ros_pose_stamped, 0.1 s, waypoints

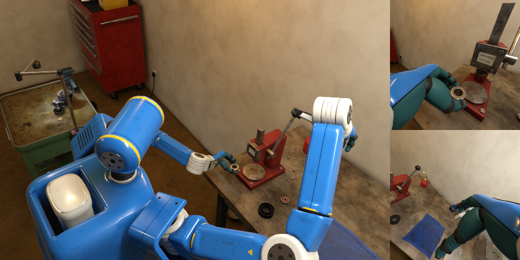R 518 -353 625, 0 0 -100, 100 0 0, 96, tips 15 -12 123, 21 106 124, 4 106 125. L 574 60 183, 57 -50 -65, -66 -75 0, 31, tips 15 -22 124, 22 -67 126, 4 -69 125. Base. Camera -166 -658 1254, 45 62 -64, 81 -58 1
right_pose: {position: {x: 0.5177, y: -0.3529, z: 0.6250}, orientation: {x: -0.707, y: -0.707, z: 0.000, w: 0.001}}
right_gripper: {position: 0.0960}
right_thumb: {thumb_x: 0.0150, thumb_y: -0.0120, thumb_z: 0.1231}
right_index: {index_x: 0.0212, index_y: 0.1056, index_z: 0.1243}
right_middle: {middle_x: 0.0040, middle_y: 0.1063, middle_z: 0.1253}
left_pose: {position: {x: 0.5736, y: 0.0604, z: 0.1828}, orientation: {x: 0.849, y: -0.321, z: 0.393, w: 0.147}}
left_gripper: {position: 0.0310}
left_thumb: {thumb_x: 0.0152, thumb_y: -0.0221, thumb_z: 0.1243}
left_index: {index_x: 0.0217, index_y: -0.0674, index_z: 0.1257}
left_middle: {middle_x: 0.0039, middle_y: -0.0688, middle_z: 0.1249}
base: {forward: 0.0000, left: 0.0000, turn_left: 0.000}

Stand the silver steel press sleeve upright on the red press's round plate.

right_pose: {position: {x: 0.5166, y: -0.3530, z: 0.6245}, orientation: {x: -0.707, y: -0.707, z: 0.000, w: 0.000}}
left_pose: {position: {x: 0.5893, y: 0.0958, z: 0.1827}, orientation: {x: 0.853, y: -0.309, z: 0.395, w: 0.141}}
left_gripper: {position: 0.0164}
left_thumb: {thumb_x: 0.0192, thumb_y: -0.0483, thumb_z: 0.1171}
left_index: {index_x: 0.0205, index_y: -0.0486, index_z: 0.1198}
left_middle: {middle_x: 0.0043, middle_y: -0.0612, middle_z: 0.1228}
base: {forward: 0.0002, left: -0.0005, turn_left: 0.000}
